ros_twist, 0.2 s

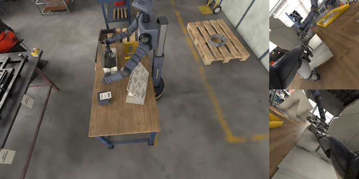R 486 -99 6, -15 50 -85, -3 86 51, 27, tips 51 105 74, 27 141 101, 4 153 102, -18 145 97, -40 122 85. L 474 260 30, -1 -27 -96, 3 96 -27, 26, tips 16 -18 107, 17 -74 108, 6 -44 74, -10 -41 66, -21 -39 59. Base. Camera 185 1219 1280, 2 -53 -85, -100 6 -6

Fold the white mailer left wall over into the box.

right_twist: {linear: {x: 0.000, y: 0.000, z: 0.000}, angular: {x: 0.00, y: 0.00, z: 0.00}}
right_gripper: {position: 0.030}
right_thumb: {thumb_x: 0.000, thumb_y: 0.000, thumb_z: 0.000}
right_index: {index_x: 0.000, index_y: 0.000, index_z: 0.000}
right_middle: {middle_x: 0.000, middle_y: 0.000, middle_z: 0.000}
right_ring: {ring_x: 0.000, ring_y: 0.000, ring_z: 0.000}
right_little: {little_x: 0.000, little_y: 0.000, little_z: 0.000}
left_twist: {linear: {x: 0.005, y: -0.020, z: 0.062}, angular: {x: -0.21, y: 0.01, z: 0.01}}
left_gripper: {position: 0.024}
left_thumb: {thumb_x: 0.000, thumb_y: 0.000, thumb_z: 0.000}
left_index: {index_x: 0.000, index_y: 0.000, index_z: 0.000}
left_middle: {middle_x: 0.000, middle_y: 0.000, middle_z: 0.000}
left_ring: {ring_x: 0.000, ring_y: 0.000, ring_z: 0.000}
left_little: {little_x: 0.000, little_y: 0.000, little_z: 0.000}
cmd_vel: {linear: {x: 0.000, y: 0.000}, angular: {z: 0.00}}
